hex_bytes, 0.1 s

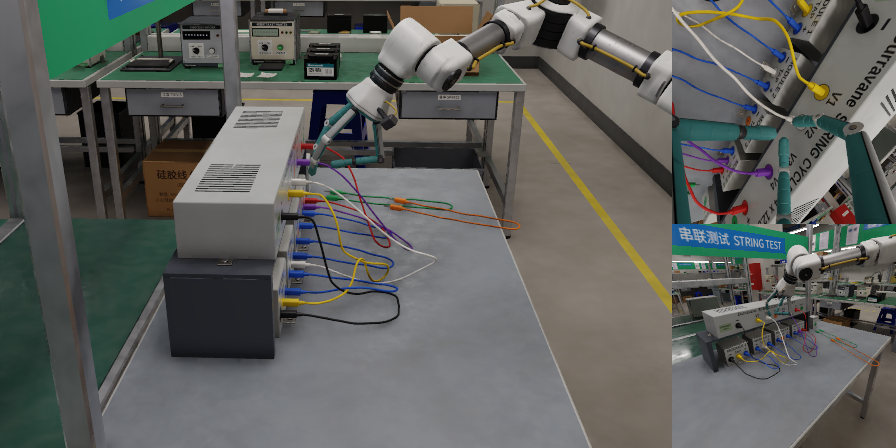R -33 467 1340, -57 82 2, -82 -58 3, 25, tips 0 -16 168, 17 10 199, -17 10 200. Base. Camera 1460, 0 40 92, 100 0 0

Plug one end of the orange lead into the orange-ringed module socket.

71176A79A7FB7E082EDCA800800800800800800800800800800800800
